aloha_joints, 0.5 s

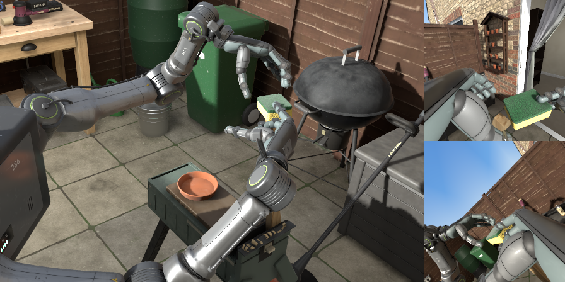R joints 71 -6 71 79 -68 36, 654 236 1375, -58 80 -14, 78 59 20, 77, tips 18 -13 147, 26 123 149, 7 40 112, -16 127 144, -33 123 122. L joints 58 64 108 -116 92 -118, 677 387 1390, 38 -45 -81, -92 -31 -25, 90, tips 18 -2 148, 25 -110 149, 5 -110 149, -15 -110 145, -33 -111 128. Torso joints 765. Camera 632 -733 1920, -7 84 -54, 99 11 5
[1.007, 1.117, 1.893, -2.019, 1.603, -2.053, 0.79, 0.018, -0.002, 0.148, 0.025, -0.110, 0.149, 0.005, -0.110, 0.149, -0.015, -0.110, 0.145, -0.033, -0.111, 0.128, 1.238, -0.101, 1.241, 1.378, -1.194, 0.637, 0.67, 0.018, -0.013, 0.147, 0.026, 0.123, 0.149, 0.007, 0.040, 0.112, -0.016, 0.127, 0.144, -0.033, 0.123, 0.122, 0.765]

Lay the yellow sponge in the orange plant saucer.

[1.083, 0.931, 1.923, -2.165, 1.733, -2.023, 0.72, 0.018, -0.004, 0.148, 0.025, -0.108, 0.149, 0.005, -0.108, 0.149, -0.015, -0.109, 0.145, -0.033, -0.110, 0.129, 1.238, -0.103, 1.243, 1.375, -1.194, 0.638, 0.67, 0.018, -0.013, 0.147, 0.025, 0.124, 0.149, 0.007, 0.041, 0.112, -0.015, 0.126, 0.144, -0.033, 0.123, 0.122, 0.765]
